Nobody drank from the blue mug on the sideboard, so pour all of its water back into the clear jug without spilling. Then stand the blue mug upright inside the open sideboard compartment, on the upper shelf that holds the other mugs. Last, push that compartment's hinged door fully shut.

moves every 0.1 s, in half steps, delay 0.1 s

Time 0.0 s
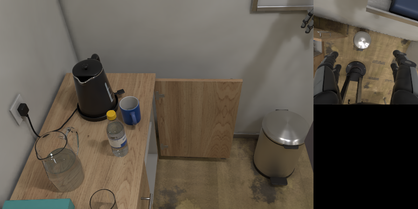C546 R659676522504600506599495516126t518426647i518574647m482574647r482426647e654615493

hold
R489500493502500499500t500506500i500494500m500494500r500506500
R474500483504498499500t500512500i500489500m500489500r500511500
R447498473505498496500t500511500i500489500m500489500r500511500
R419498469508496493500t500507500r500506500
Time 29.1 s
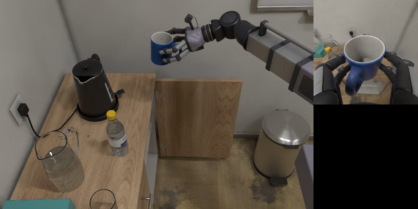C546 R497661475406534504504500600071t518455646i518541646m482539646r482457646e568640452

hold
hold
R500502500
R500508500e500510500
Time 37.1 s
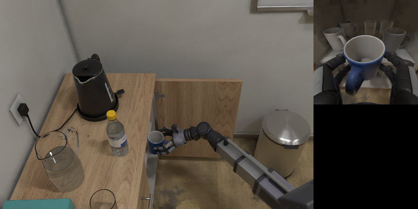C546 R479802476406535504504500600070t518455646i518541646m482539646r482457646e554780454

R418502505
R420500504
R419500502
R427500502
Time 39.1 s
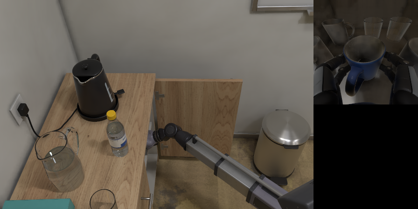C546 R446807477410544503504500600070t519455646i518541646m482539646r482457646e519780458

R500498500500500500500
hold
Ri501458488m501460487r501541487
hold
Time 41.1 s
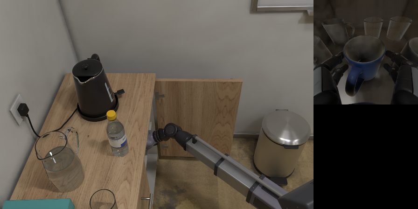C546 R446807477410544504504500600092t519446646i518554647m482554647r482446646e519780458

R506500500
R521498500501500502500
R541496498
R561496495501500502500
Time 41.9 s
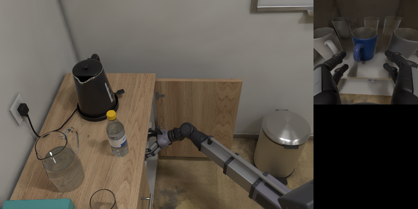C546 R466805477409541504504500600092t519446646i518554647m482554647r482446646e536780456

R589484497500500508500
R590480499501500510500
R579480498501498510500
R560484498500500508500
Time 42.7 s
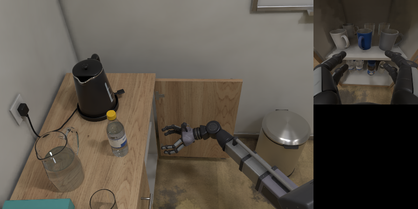C546 R491799476405531503504500600092t519446646i518554647m482554647r482446646e564780453

hold
R500498500
R500492500e500494500
R500484500e500484500
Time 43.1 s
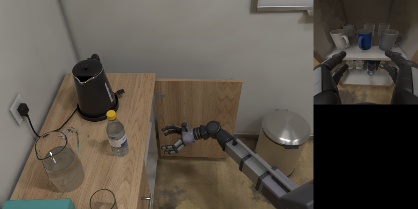C546 R491799476405531503504500600092t519446646i518554647m482554647r482446646e564780453

R500476500e500476500
R500468500e500468500
R500460500e500462500
R500452500e500456500
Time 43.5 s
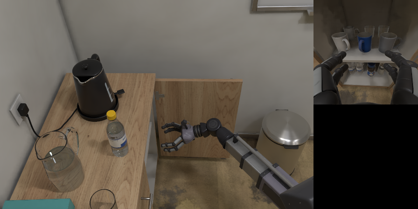C546 R491793476405531503504500600092t519446646i518554647m482554647r482446646e564775453

R500446500e502454499
R500442500e502454499
R500444500e502454499
R500448500e500454500
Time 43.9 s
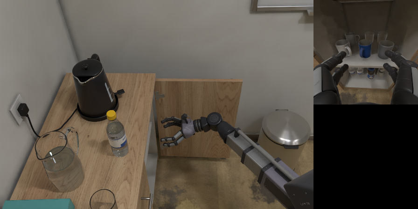C546 R491782476405529503504500600092t519446646i518554647m482554647r482446646e564765453

R500450500e500456500
R500448500e500456500
R500448500e500456500
R500450500e500456500
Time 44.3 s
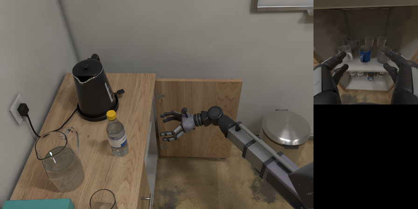C546 R491772476404529503504500600092t519446646i518554647m482554647r482446646e564755453

R500450500e500456500
R500448500e500454500
R500448500e500454500
R500448500e500456500
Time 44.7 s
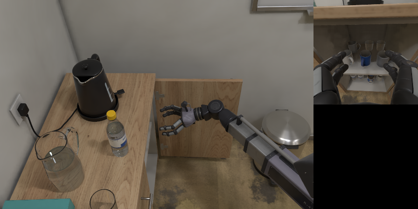C546 R491762476404529503504500600092t519446646i518554647m482554647r482446646e564745453

R500450500e500456500
R500450500e500454500
R500450500e500454500
R500452500e500456500
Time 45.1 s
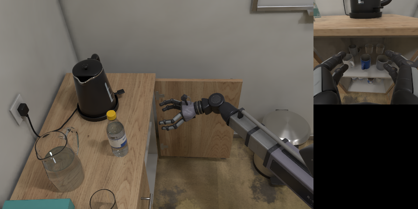C546 R491752476405529503504500600092t519446646i518554647m482554647r482446646e564735453

R500448500e500454500
R500446500e500454500
R500450500e500456500
R501448502e500456500
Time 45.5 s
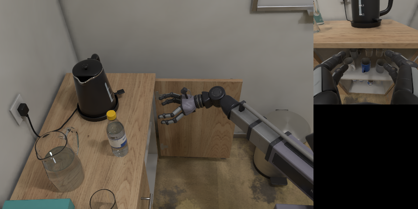C546 R491742476404529503504500600092t519446646i518554647m482554647r482446646e564725453

R500448500e500454500
R500450500e500454500
R500450500e500454500
R500454500e500456500
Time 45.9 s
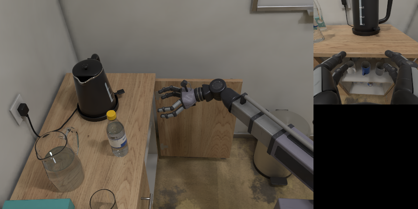C546 R491732476405529503504500600092t519446646i518554647m482554647r482446646e564715453

R500462500e498456501
R500470500e498464501
R500482500e500480500
R500492500e500492500
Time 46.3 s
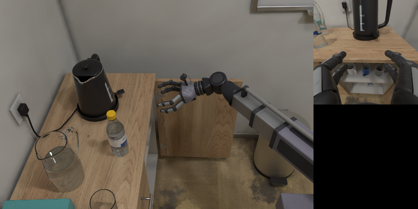C546 R491725476405531503504500600092t519446646i518554647m482554647r482446646e564706454

hold
hold
R512502519t500506500i500497500m500497500r500504500
R526502542t500511500i500491500m500491500r500510500
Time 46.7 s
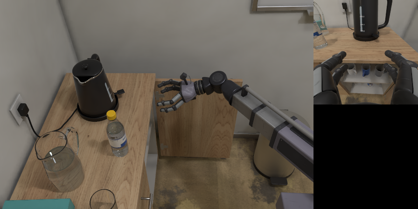C546 R491724477405531503504500600092t519446646i518554647m482554647r482446646e564705453

R542506568499502498500t500513500i500488500m500488500r500513500
R552508586501502496500t500508500i500488500m500488500r500513500
R559508595501502496500t500504500i500488500m500488500r500512500
R560508597501502496500t500502500i500488500m500488500r500512500
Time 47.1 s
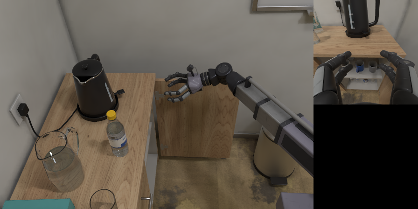C546 R501726492406533505505500600066t519459647i518541647m482541647r482460646e569705465

R560508597499502496500t500505500i500488500m500488500r500512500
R557510593499502496500t500510500i500488500m500488500r500512500
R559510595501504496500t500512500i500495500m500495500r500505500
R559510595501504496500t500512500i500495500m500495500r500505500
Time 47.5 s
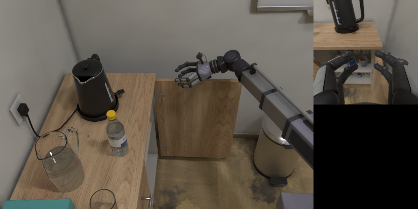C546 R513727513407536506506500600045t519466647i518527647m482527647r482474646e579705484

R562510596498502494500t500503500i500494499m500494499r500506499
R561514594500502492500t500510497i500480494m500480494r500520494
R561524588500502487500t500501500i500499500m500498500r500501500
R560534578498502482500t500511497i500489496m500489496r500510496
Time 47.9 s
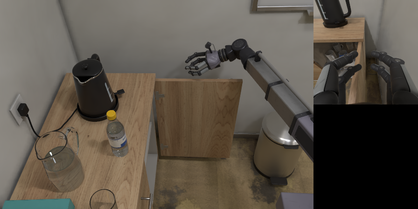C546 R526730533409540507508500600022t519477645i518516644m482515644r482485644e588705503

R558550564497502471500t500499502i500508503m500509503r500491503
R551562543496502466500i500506502m500507502
R540564519496502461500
R531564505496500459500t500498500r500496501
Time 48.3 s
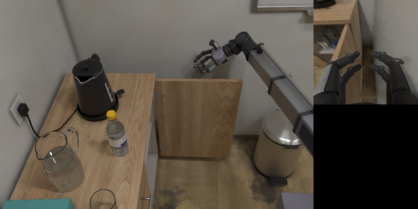C546 R537741545419558507509500600026t519478647i518521646m482521646r482480646e593705516

R527562498496500459500
R524556497496500459500
R526550496496500459500
R525546494496500461500
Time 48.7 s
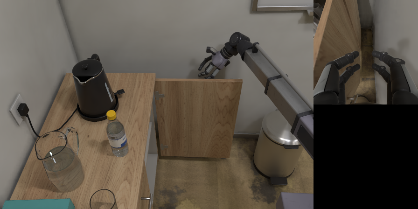C546 R544754545439579505509500600029t519477646i518522647m482523647r482477646e589705517

R522540491496500461500
R520534483497500465500
R514520479499500475500
R504510474498500486500
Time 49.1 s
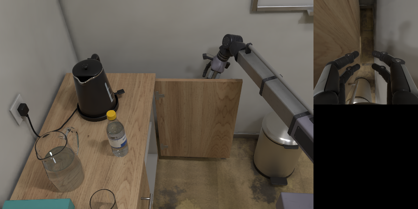C546 R549762542461592504509500600029t519477646i518522647m482523647r482477646e581705517

R499504484
hold
hold
hold
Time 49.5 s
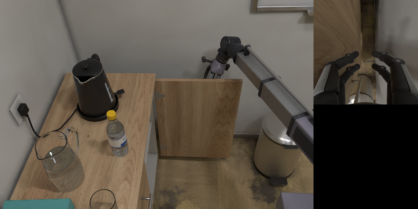C546 R549763539465594503509500600029t519477646i518522647m482523647r482477646e579705514

R500500492
R500500481
R500498466
R500500454
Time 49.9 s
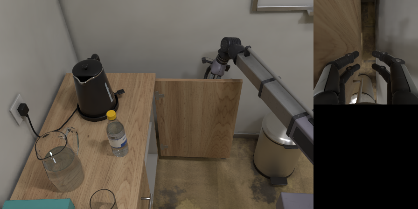C546 R550763537465594503509500600029t519477646i518522647m482523647r482477646e579705512

R500498439
R499500429501500502500
R493498416
R486498408
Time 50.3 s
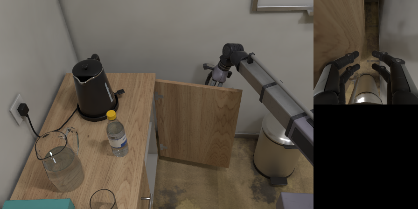C546 R550763524464593503509500600029t519477646i518522647m482523647r482477646e580705500

R478498404
R473500408501500502500
R466500410
R458498413
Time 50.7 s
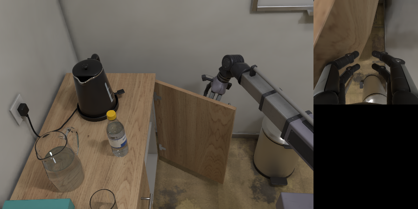C546 R545763504464593504509500600029t519477646i518522647m482523647r482477646e578705481

R451498417501500502500
R446496423499500504500
R441496426500500506500
R437494432500500508500
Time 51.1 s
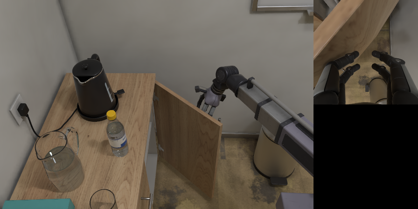C546 R534762486462592504509500600029t519477646i518522647m482523647r482477646e571705464

R430492436500500508500
R427492441501500510500
R422490445501500510500
R417490450501500510500
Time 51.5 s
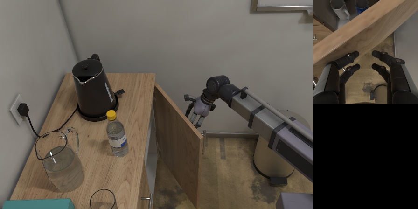C546 R520760472456590505509499600029t518477646i518522647m482523647r482477646e562705451

R412490459501498510500
R413490464500498508500
R418490473500500508500
R425492482500500508500
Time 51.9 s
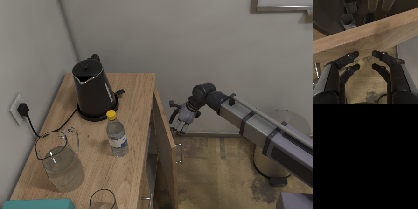C546 R501759463451587505509499600029t518477646i518522647m482523647r482477646e550705442

R433492487500500508500
R443494491500500508500
R455494495500500506500
R463496497499500504500
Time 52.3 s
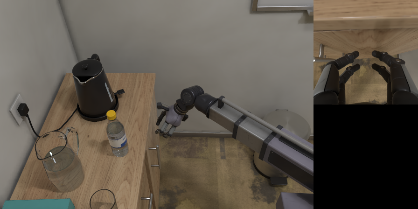C546 R488757461446584505509500600029t518477646i518522647m482523647r482477646e539705440

R475496500
R485496498501500502500
hold
hold
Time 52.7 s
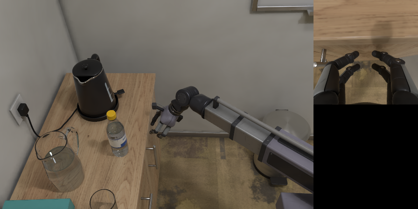C546 R483756460444583505509500600029t518477646i518522647m482523647r482477646e535705440

hold
R513502500499500498500t500497500i500504500m500503500r500497500
R529504497499500496500t500491500i500509500m500509500r500491500
R549508495500500492500t500486500i500514500m500514500r500486500
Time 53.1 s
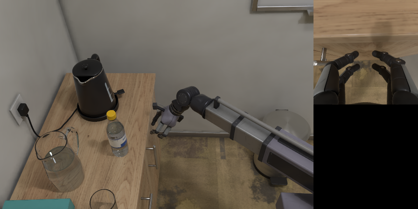C546 R485757460445583505509500600033t518475646i518524647m482524647r482476646e536705440

R565512492498500488500t500484500i500517500m500517500r500483500
R577512491498500486500t500483500i500518500m500518500r500482500
R581512491498500486500t500483500i500519500m500519500r500481500
R586514492500500485500t500482500i500519500m500519500r500481500
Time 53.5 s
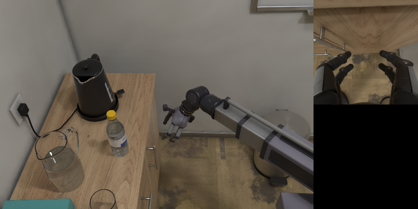C546 R499759459452588504509500600072t518455647i518544647m482544647r482457647e544705438

R583514491500500485500t500483500i500519500m500519500r500481500
R571512492498500488500t500484500i500518499m500518499r500482499
R557508495499500490500t500486500i500515499m500515499r500484499
R541506496500500492500
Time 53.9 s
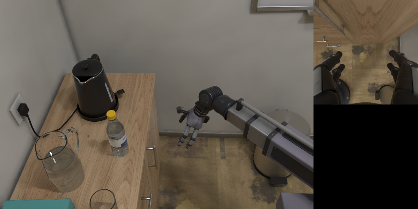C546 R515762457460592504509500600117t518433647i518567647m482567647r482433647e555705436

R526504496t500494500i500505500
R510502499t500498500
hold
R500500500
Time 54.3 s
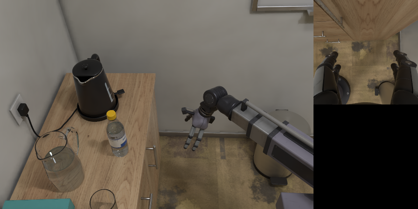C546 R520762457462593504509500600126t519426647i518575646m482574646r482425646e559705435

hold
R500500500
hold
hold
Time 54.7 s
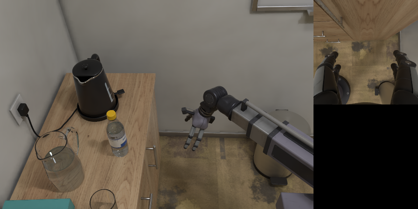C546 R520762457462593504509500600126t519426647i518574647m482574646r482425646e559705435

hold
hold
hold
hold
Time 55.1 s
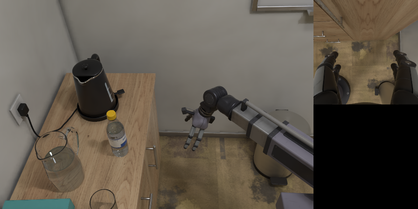C546 R520762457462593504509500600126t519426647i518574647m482574646r482425646e559705435

done
